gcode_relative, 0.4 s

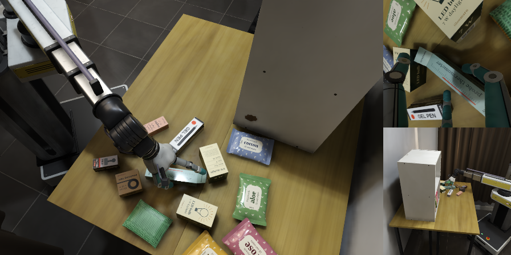R 348 -657 797, 39 -22 -89, -78 43 -45, 100, tips 0 -86 146, 36 21 147, -40 23 149. Camera 282 -965 1593, 18 48 -86, 94 -35 0

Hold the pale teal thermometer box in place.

G91 G1 X-4.2 Y2.0 Z-19.2 A7.5 B13.0 C0.8 S97.2
M100 (middle) 2.7 -1.2 -1.1
